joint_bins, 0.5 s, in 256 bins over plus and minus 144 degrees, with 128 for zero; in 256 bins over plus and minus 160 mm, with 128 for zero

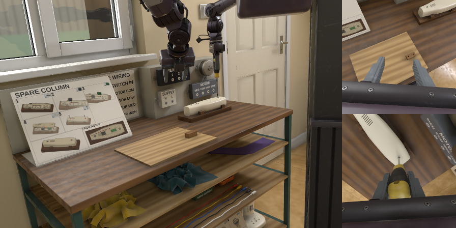R joints 20 86 -37 66 -72 4 44, 346 -653 989, 1 1 -100, 41 -91 0, 33. L joints 96 22 -128 122 -16 -32 -73, 379 -80 1027, 34 -57 -75, -86 -50 0, 55. Torso joints 883. Base. Camera 17 939 1182, 34 -90 -26, -94 -33 -8

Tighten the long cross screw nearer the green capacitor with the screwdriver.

131 128 125 127 127 128 76 1 128 128 128 128 128 128 128 126 128 128 128 128
